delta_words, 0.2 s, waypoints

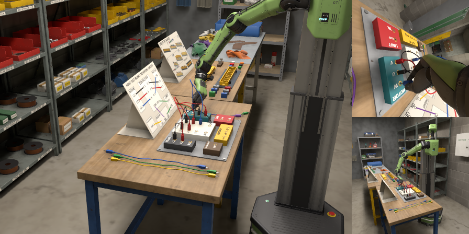R 108 792 1996, -47 87 -14, 32 2 -95, 2, tips 15 34 125, 16 57 126, 7 45 63, -10 44 56. Base. Camera 1676, 0 40 92, 100 -1 0

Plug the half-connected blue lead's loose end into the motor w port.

R left 1 down 2 near 2 tipnear 1 cw 1 close 2t501513496i502489496r500500500
